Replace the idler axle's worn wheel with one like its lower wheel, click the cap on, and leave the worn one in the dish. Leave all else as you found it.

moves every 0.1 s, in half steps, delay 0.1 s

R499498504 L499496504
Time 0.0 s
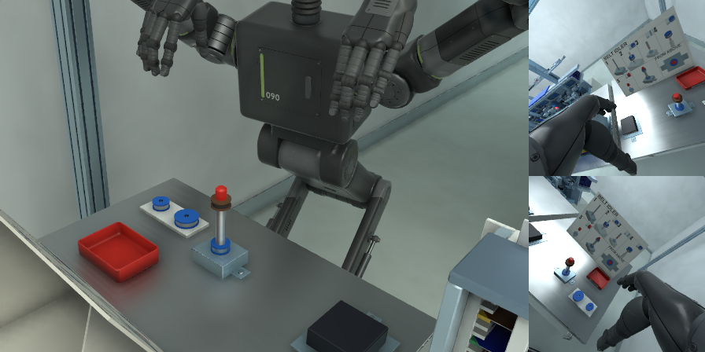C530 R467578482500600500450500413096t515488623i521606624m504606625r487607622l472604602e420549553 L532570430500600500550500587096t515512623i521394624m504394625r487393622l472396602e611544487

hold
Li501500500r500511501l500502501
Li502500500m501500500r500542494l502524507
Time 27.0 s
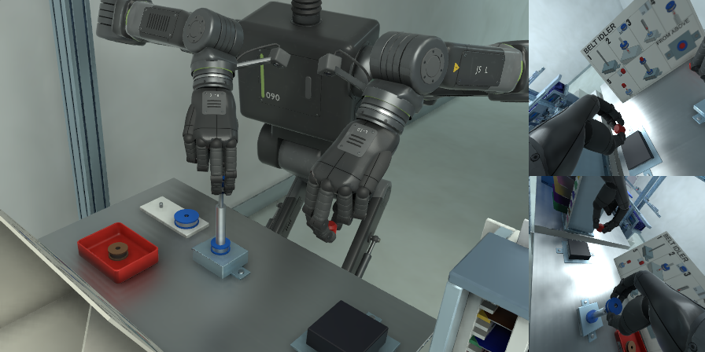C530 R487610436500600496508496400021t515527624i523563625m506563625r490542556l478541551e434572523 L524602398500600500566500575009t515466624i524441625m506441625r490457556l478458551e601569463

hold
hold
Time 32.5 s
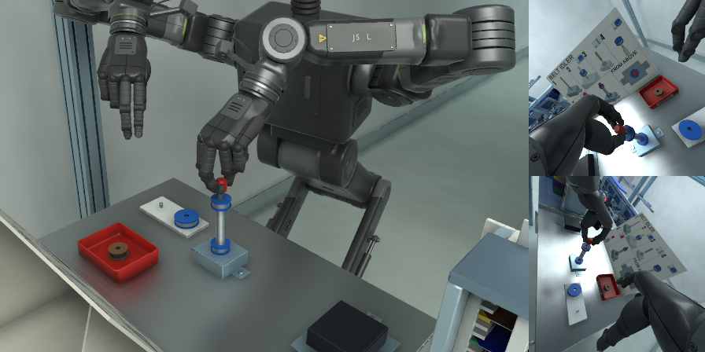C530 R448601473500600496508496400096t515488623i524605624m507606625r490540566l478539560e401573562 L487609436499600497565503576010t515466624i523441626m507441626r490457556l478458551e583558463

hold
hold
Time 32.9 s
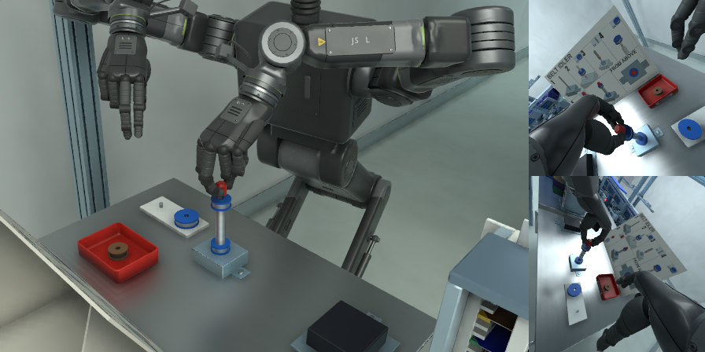C530 R448601473500600496508496400096t515488623i524605624m507606625r490540566l478539560e401573562 L487611436499600497565503576010t515466624i523441626m507441626r490457556l478458551e583559462

L500510498511500494500t501484495i499508497m499508496
L500514500509500494500t501484494
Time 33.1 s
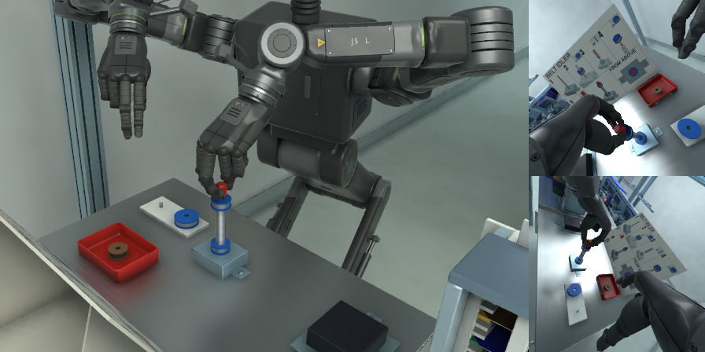C530 R448601473500600496508496400096t515488623i524605624m507606625r490540566l478539560e401573562 L487611436501600499565500576009t515466624i524441625m506442626r490457556l478458551e582559462

L500514500t501484494i498508497
L502514502t501481493i498509497m500508496
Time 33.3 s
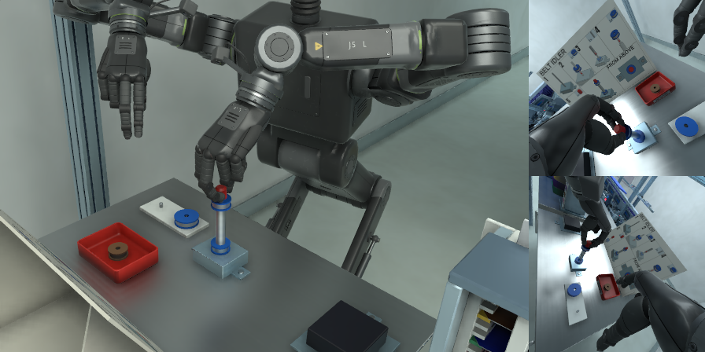C530 R448601473500600496508496400096t515488623i524605624m507606625r490540566l478539560e401573562 L487613436502600502565497575008t515466624i524442625m506443625r490457556l478458551e581560462

L502516502t501479492i498509497m500509496
L502516502t502477491i498510496m500510496
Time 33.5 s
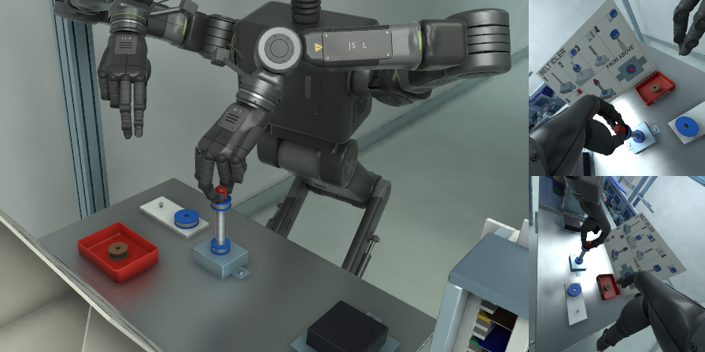C530 R448601473500600496508496400096t515488623i524605624m507606625r490540566l478539560e401573562 L487613436502600502566497575008t515465624i524442625m506443625r490457556l478458551e581560462

hold
L502508502
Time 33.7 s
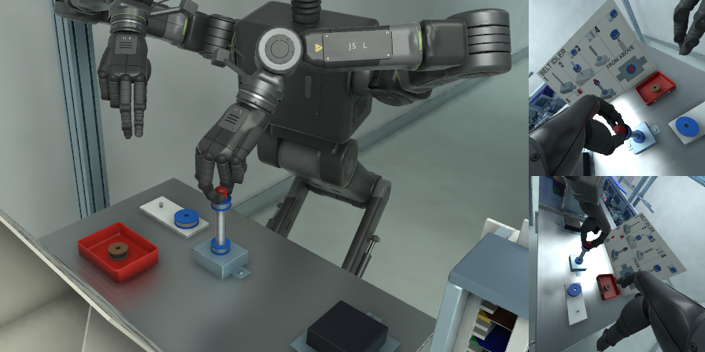C530 R448601473500600496508496400096t515488623i524605624m507606625r490540566l478539560e402573562 L487613435502600502565498576008t515466624i524443625m506443625r490457556l478458551e581560462

L502502502
L500496502
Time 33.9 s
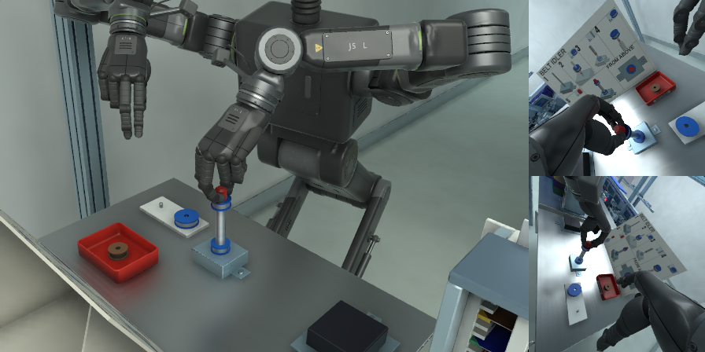C530 R448601473500600496508496400096t515488623i524605624m507606625r490540566l478539560e402573562 L487613435502600502566497576008t515466624i524443625m506443625r490457556l478458551e581560462

L500492502
L500490502
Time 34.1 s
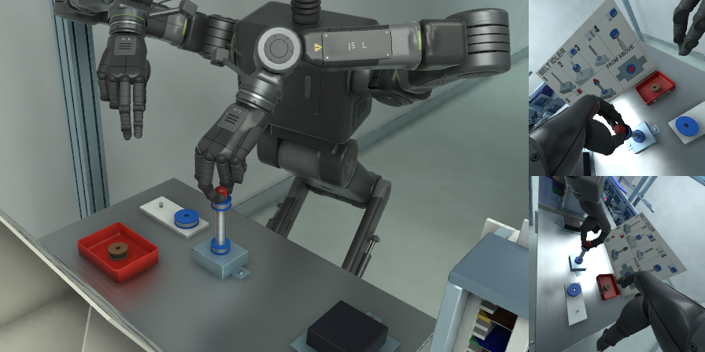C530 R448602473500600496508496400096t515488623i524605624m507606625r490540566l478539560e402573562 L487613435503600502565497576008t515466624i524443625m506443625r490457556l478458551e581560462

hold
R501496504
hold
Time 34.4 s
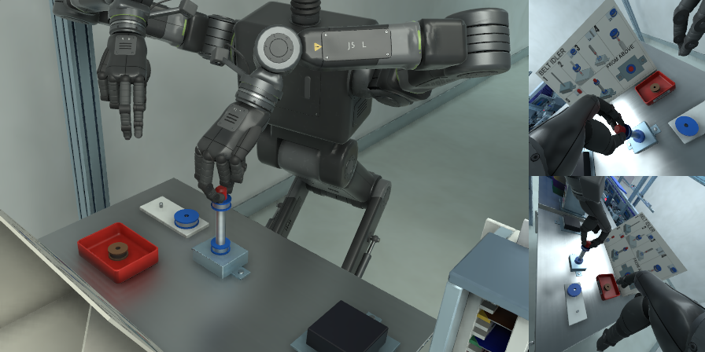C530 R448601473500600496508496400096t515488623i524605624m507606625r490540566l478539560e401573562 L487613435503600502565496576008t515466624i524442625m506443625r490457556l478458551e581559462

hold
L500494502t500488496i499505498m500505497
Lt499500500i500501500m500501500
L500476502t500501500i500499500m500499500
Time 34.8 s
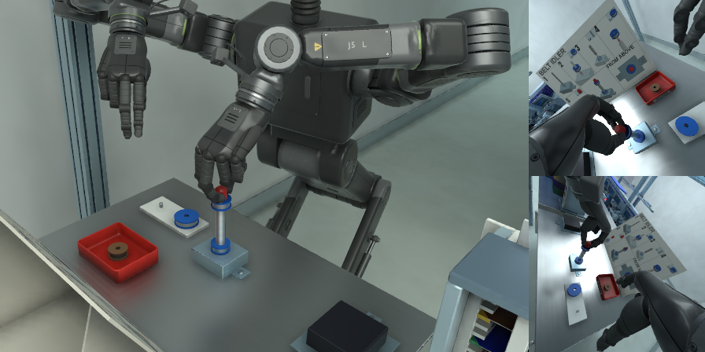C530 R448601473500600496508496400096t515488623i524605624m507606625r490540566l478539560e401573562 L487613435503600502565497576009t515466624i524442625m507443625r490457556l478458551e581559462

L500454502t500501500i500498500m500498500e499492504
L505434503t500501499m500498499e499486508
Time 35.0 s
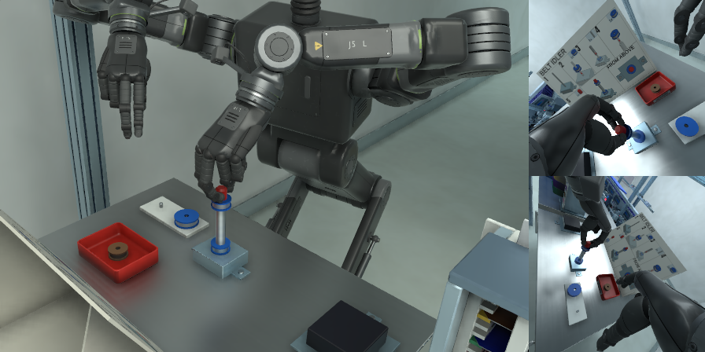C530 R448601473500600496508496400096t515488623i524605624m507606625r490540566l478539560e401573562 L487612435502600502565497576012t515468625i524441625m507441626r490457556l478458551e581559462

L511424504t500505500i500494500m500493500r500502502l500501502e504482512
L535426504t500510500i500489500m500488500r500501504l500501503
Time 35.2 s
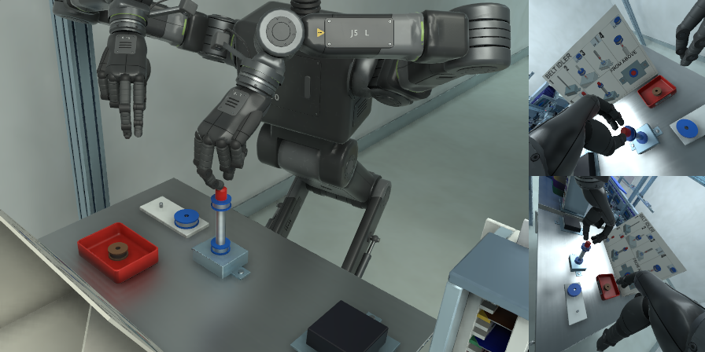C530 R448601473500600496508496400096t515488623i524605624m507606625r490540566l478539560e401573562 L487605435502600502565497576013t515468624i524440625m507440625r490457556l478458551e581557463

L564434506t500514500i500484500m500485500r500503504l501502506
L584442507t500517500i500483500m500483500r500501506l501501504
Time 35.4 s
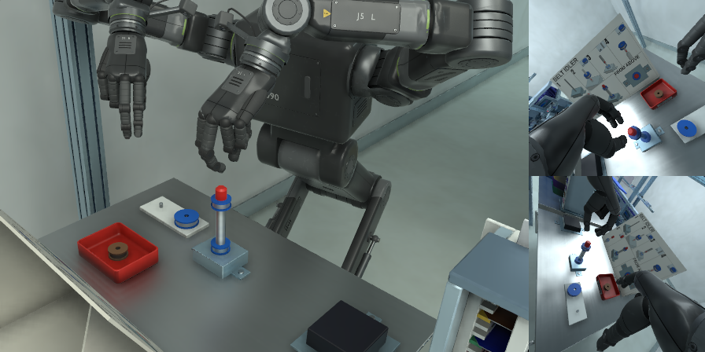C530 R448601473500600496508496400096t515488623i524605624m507606625r490540566l478539560e401573562 L489598436502600502565497576024t515473624i524435625m507434625r490458558l478459553e583555464

L588446508t500518500i500482500m500483500r500500504l500499503
L588448508t500518500i500483500m500483500r500500504l500500502
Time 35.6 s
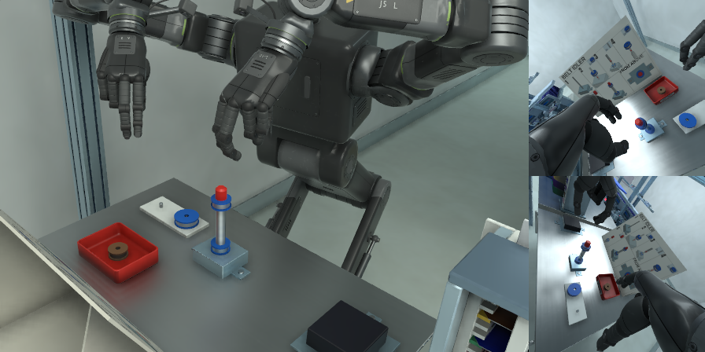C530 R448601473501600496508496400096t515488623i524605624m507606625r490540566l478539560e401573562 L498592436502600502565497576045t515483624i524423625m507423625r490460561l478460556e590555467

L586450508t500517500i500483500m500483500
L572458509t500517499i500485500m500483500r500500502e549512516
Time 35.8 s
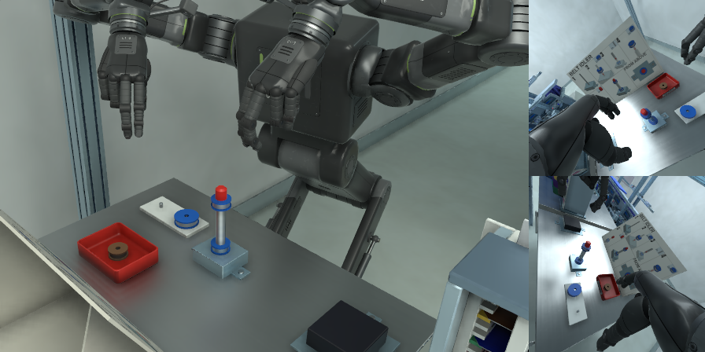C530 R448601473500600496508496400096t515488623i524605624m507606625r490540566l478539560e401573562 L507587437502600502565497576068t515495624i524411625m507412625r490459564l478460557e598555469

L556466507t500512499i500489499m500487500l501500501e536512510
L533480503r500500501
